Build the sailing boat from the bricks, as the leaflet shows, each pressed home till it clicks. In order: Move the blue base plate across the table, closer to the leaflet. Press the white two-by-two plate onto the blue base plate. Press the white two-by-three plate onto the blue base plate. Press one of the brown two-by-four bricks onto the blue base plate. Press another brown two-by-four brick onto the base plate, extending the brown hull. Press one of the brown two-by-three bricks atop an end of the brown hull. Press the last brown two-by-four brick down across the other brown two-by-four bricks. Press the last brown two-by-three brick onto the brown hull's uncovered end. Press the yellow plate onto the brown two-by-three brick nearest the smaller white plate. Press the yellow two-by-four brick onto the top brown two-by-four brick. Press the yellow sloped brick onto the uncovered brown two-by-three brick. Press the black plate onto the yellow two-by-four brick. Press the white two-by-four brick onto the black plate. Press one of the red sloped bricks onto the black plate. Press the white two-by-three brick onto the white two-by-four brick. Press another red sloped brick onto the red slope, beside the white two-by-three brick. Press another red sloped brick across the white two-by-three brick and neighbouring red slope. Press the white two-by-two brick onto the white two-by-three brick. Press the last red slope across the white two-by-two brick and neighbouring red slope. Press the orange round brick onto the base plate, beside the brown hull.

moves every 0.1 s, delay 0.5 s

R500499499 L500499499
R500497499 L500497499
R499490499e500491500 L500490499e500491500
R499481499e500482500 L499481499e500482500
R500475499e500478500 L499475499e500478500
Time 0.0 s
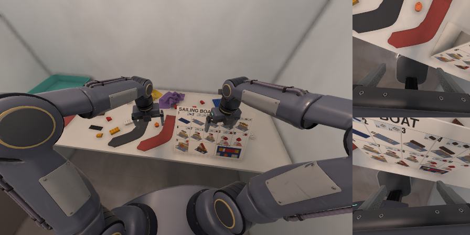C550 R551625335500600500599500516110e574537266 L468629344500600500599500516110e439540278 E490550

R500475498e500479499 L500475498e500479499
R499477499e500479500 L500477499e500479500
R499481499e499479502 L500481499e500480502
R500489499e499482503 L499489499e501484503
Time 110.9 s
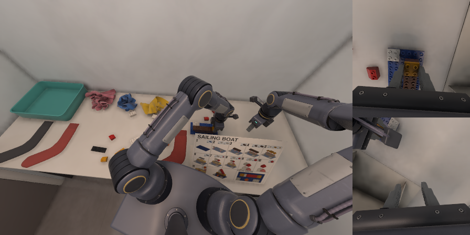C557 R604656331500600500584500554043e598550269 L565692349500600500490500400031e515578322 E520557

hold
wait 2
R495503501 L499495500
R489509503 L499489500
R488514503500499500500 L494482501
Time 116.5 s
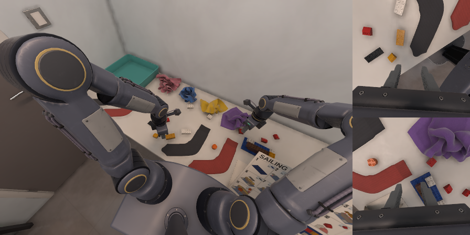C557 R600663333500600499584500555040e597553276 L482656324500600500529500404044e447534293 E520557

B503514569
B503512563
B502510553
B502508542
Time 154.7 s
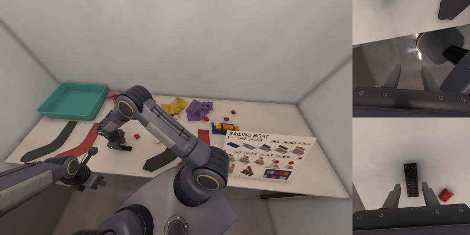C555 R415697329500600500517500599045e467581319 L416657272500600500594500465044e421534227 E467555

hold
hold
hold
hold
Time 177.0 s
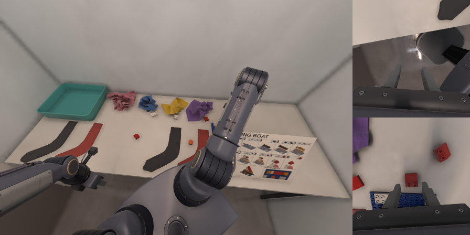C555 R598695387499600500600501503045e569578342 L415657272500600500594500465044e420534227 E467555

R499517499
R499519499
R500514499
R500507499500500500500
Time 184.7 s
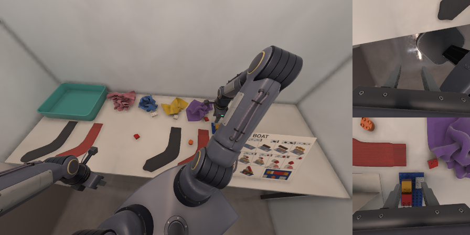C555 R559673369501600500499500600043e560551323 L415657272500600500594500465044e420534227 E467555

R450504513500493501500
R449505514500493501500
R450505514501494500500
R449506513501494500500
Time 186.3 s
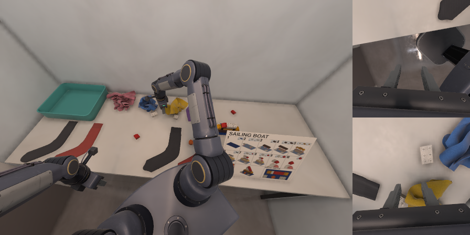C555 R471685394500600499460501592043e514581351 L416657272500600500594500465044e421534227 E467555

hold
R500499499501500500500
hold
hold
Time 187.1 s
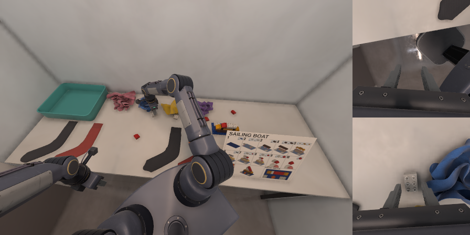C555 R457695398500600500454500589043e505592353 L416657272500600500594500465044e421534227 E467555

hold
R500501499
hold
hold
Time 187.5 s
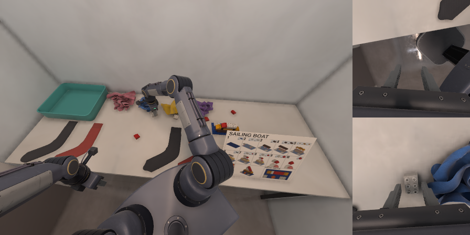C555 R458700398500600500454500589043e504596354 L416657272500600500594500465044e421534227 E467555

R501499500500500500460
R501499499500500500460
R500499499500500500460
hold
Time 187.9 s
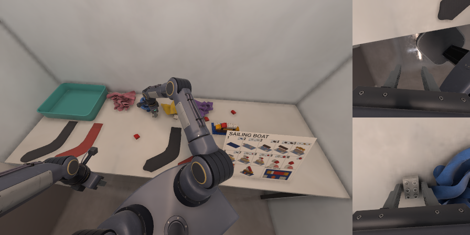C555 R458702398500600500453500588043e504597354 L416657272500600500594500465044e421534227 E467555

R500499499500500500469
hold
R501499499
hold
R501497499
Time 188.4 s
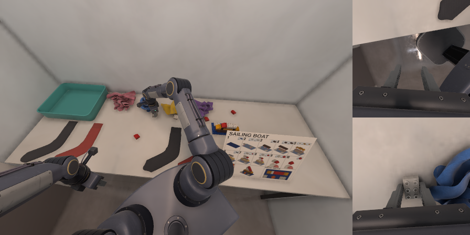C555 R458702398500600500453500588031e504597354 L416657272500600500594500465044e421534227 E467555

R501488499
R502477499
R510471497500502500500
R522471493500503500500
R536474490500504500500
R545478488499505500500
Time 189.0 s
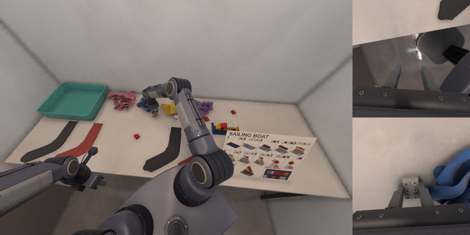C555 R458702398500600500453500588030e504595354 L416657272500600500594500465044e421534227 E467555

R549482487499506500500
R550484486500506500500
R550486486500506500500
R551487486499506500500
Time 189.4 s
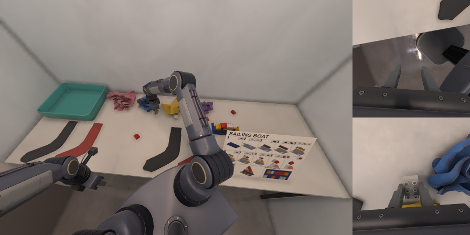C555 R465690396500600501456499590030e512582352 L416657272500600500594500465044e421534227 E467555

R552488485499506500500
R551489485500506499500
R550490486500506499500
R552491486500506500500
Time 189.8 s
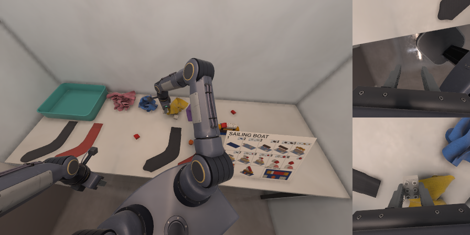C555 R485682390500600501464499593030e527569347 L416657272500600500594500465044e421534227 E467555

R551491486500506500500
R552491485499506500500
R551492485499506500500
R551493485500506500500
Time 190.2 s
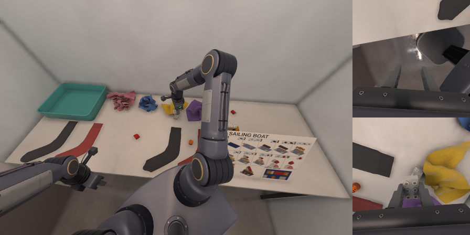C555 R508677384500600500473500596030e540560340 L415657272500600500594500465044e420534227 E467555

R551494485500506500500
R551494486500506499500
R551494486500506499500
R552495485500506500500
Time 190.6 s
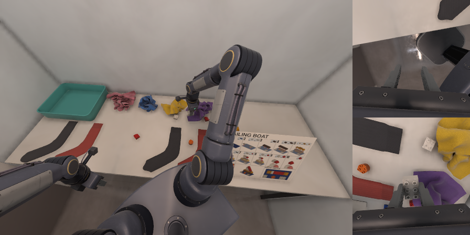C555 R530674378500600500482500598030e552554331 L415657272500600500594500465044e420534227 E467555

R552497485500506500500
R551498486500506500500
R552499485500506500500
R551501485500506499500
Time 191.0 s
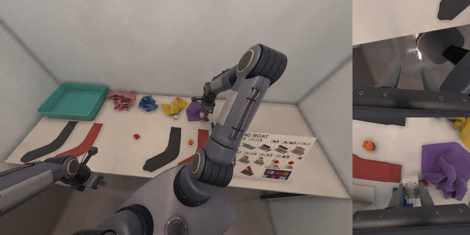C555 R553671372500600500491500600030e560551323 L415657272500600500594500465044e420534227 E467555

R546505487500506499500
R537509489500505500500
R525512492500503500500
R514512495500502499500
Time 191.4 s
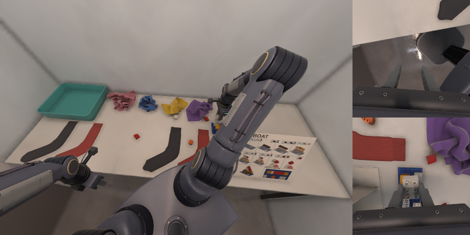C555 R575671366499600500500500600030e567551318 L415657272500600500594500465044e420534227 E467555

R506508497
hold
R499499499
hold
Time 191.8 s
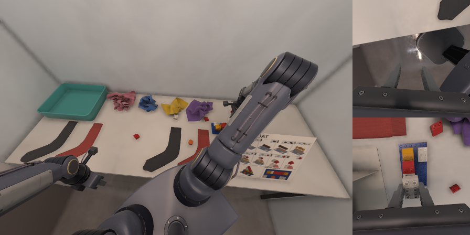C555 R594674361500600500508500600030e573554318 L415657272500600500594500465044e420534227 E467555

hold
hold
R500502499
R499505498500499500500
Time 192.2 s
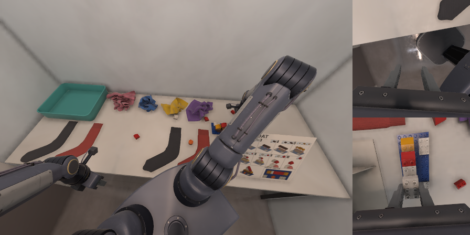C555 R596677361501600500509500600030e574556319 L415657272500600500594500465044e420534227 E467555

R499505498
R500503499
R499503498
R499504497
R498508497
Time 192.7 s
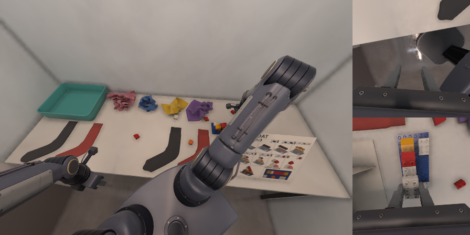C555 R596678361500600499509501600030e574556319 L415657272500600500594500465044e420534227 E467555

R498513497
R498514497
R498512497
R500503499
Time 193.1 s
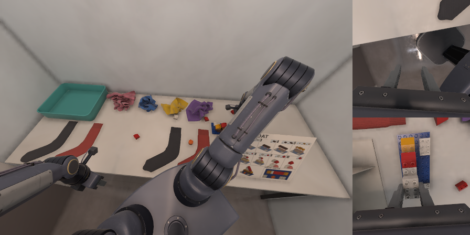C555 R596679361501600500508500600030e575557320 L415657272500600500594500465044e420534228 E467555

R500496499
R500495499
hold
hold
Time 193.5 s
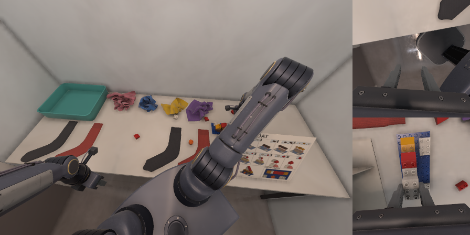C555 R596681361501600500508500600031e575558321 L415657272500600500594500465044e420534228 E467555

hold
R500500499
R500502499
hold
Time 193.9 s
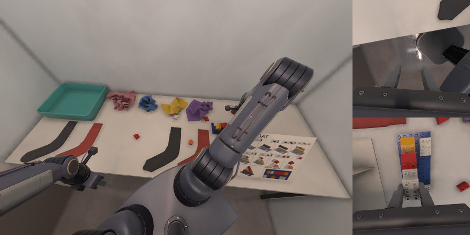C555 R596680360501600499508501600031e575557320 L415657272500600500594500465044e420534227 E467555

hold
hold
R500499499500500500513
hold
hold
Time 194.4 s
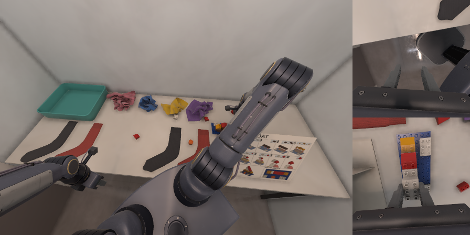C555 R596681360501600499508501600031e575558321 L415657272500600500594500465044e420534227 E467555

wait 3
R499493499
R499482499
R497478506501499500500
R494482520501497500500
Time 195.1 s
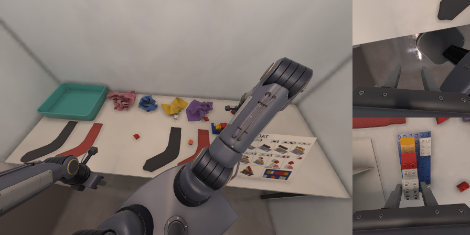C555 R596681360501600499508501600044e575558321 L415657272500600500594500465044e420534227 E467555

R487493533500494500500
R477505539500491500500
R469513537500490500500
R462517533500489500500
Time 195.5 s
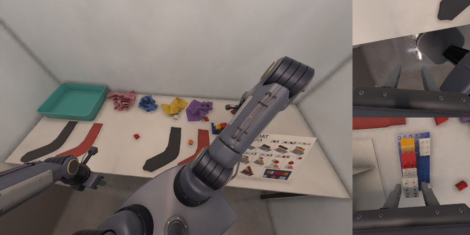C555 R596676361501600500508500600044e573555318 L415657272500600500594500465044e420534227 E467555

R458521526501489501500
R455524520501489501500
R458524513501490500500
R463523505500491500500
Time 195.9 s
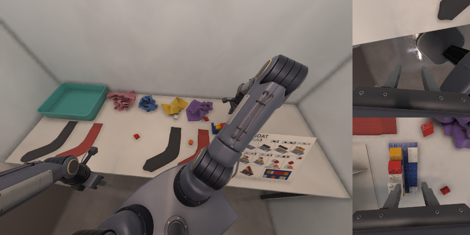C555 R588675375501600500498500600044e571560326 L415657272500600500594500465044e420534227 E467555

R471521499500493500500
R482517497501495500500
R491511496501497500500
hold
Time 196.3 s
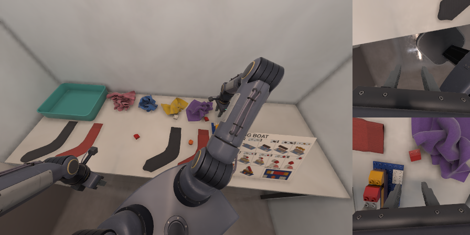C555 R570685387500600500481500598044e566567337 L415657272500600500594500465044e420534227 E467555

hold
hold
hold
hold
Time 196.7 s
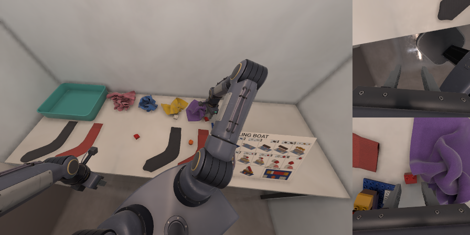C555 R560694387500600500472500596044e563572341 L415657272500600500594500465044e420534227 E467555

hold
R500508499
R500517499
R500518499
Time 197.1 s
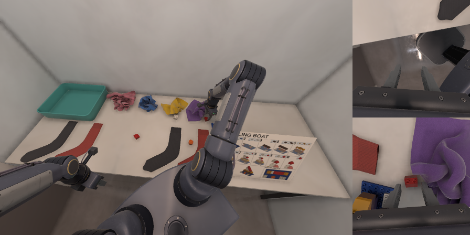C555 R559695387500600501472499596044e563572342 L415657272500600500594500465044e420534227 E467555

R500514500
R500507499
hold
hold
hold
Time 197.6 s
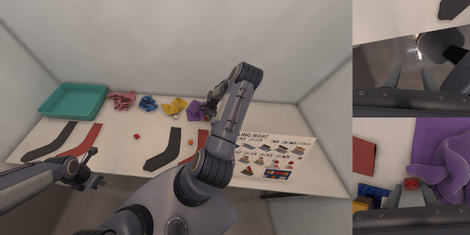C555 R559701387500600500472499596044e563576344 L415657272500600500594500465044e420534227 E467555

hold
hold
hold
hold
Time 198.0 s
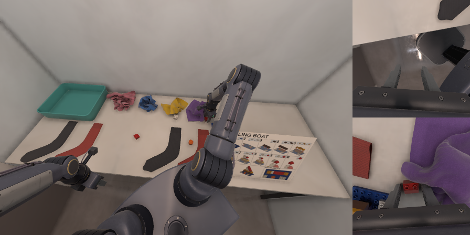C555 R559703387500600501472499596044e563577345 L415657272500600500594500465044e420534227 E467555

hold
R500500499500500500460
R500500499500500500460
R500499499500500500460
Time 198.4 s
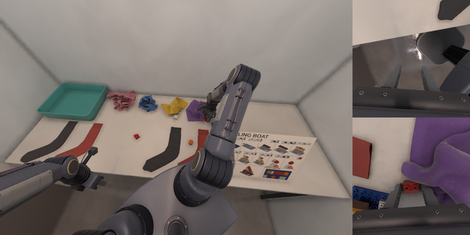C555 R559703387500600501472499596044e563577345 L415657272500600500594500465044e420534227 E467555

R499498499500500500460
R499499499500500500469
hold
hold
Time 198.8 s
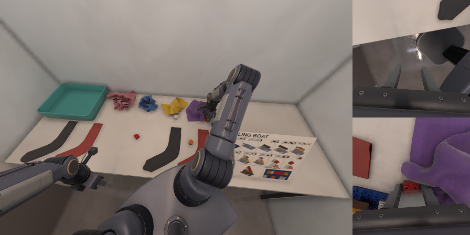C555 R559703387500600500472500596042e563578345 L415657272500600500594500465044e420534227 E467555

hold
R500496499
R500486499
R500477498500501500500
R501478497500509500500
